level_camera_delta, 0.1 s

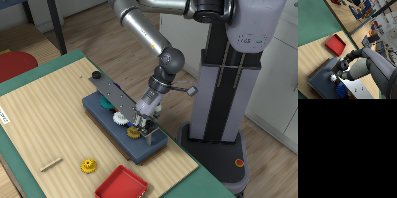R 4 717 561, 0 100 1, -72 1 -70, 35, tips 13 16 104, 20 63 105, 5 63 105, -8 34 55. Base. Camera 1730, 0 74 68, 100 -1 0

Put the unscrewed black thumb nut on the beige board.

R500500499499569501500t500500500i500499500m500499500r500500499 B500500500
